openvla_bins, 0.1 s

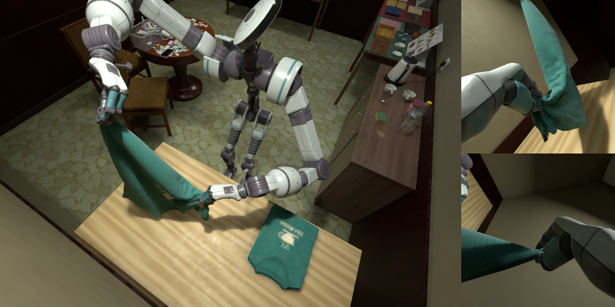R -377 -104 636, -35 93 9, 76 34 -56, 0, tips 19 53 150, 27 70 154, 6 67 153. L -113 218 966, -64 55 54, 73 23 64, 0, tips 12 -51 152, 31 -59 153, 8 -69 157. Base. Camera 2012, 5 -56 -83

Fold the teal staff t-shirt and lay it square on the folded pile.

130 126 122 131 124 130 0 128 128 128 128 128 128 128 128 128 125 128 132 128 128 128 0 128 128 128 128 128 128 128 128 128 128 128 128
